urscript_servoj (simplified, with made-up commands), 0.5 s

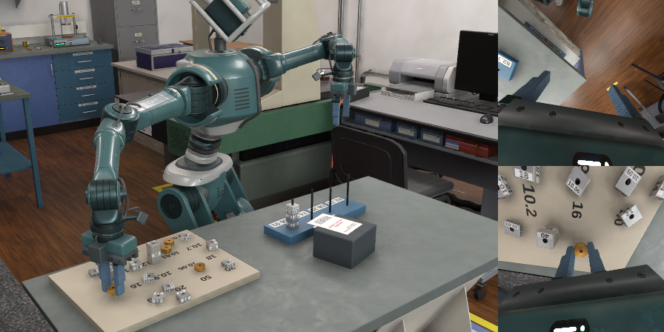R joints 88 99 -110 44 -74 75 -143, 165 -794 45, -1 0 -100, 100 -7 -1, 25. L joints 108 48 -94 118 -75 93 -109, 381 168 209, 0 0 -100, 0 100 0, 110. Torso joints 406. Base. Camera 879 -1665 678, -39 86 -32, 91 41 -1
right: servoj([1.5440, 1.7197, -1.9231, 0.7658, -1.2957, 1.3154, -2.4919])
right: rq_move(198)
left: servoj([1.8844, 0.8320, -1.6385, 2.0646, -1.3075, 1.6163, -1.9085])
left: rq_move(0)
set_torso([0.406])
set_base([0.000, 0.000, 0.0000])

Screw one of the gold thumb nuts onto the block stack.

right: servoj([1.5894, 1.8923, -1.6465, 1.2821, -1.5651, 1.5211, -2.2527])
right: rq_move(208)
left: servoj([1.8815, 0.8324, -1.6405, 2.0657, -1.3112, 1.6133, -1.9084])
set_torso([0.407])
set_base([0.000, 0.000, -0.0001])
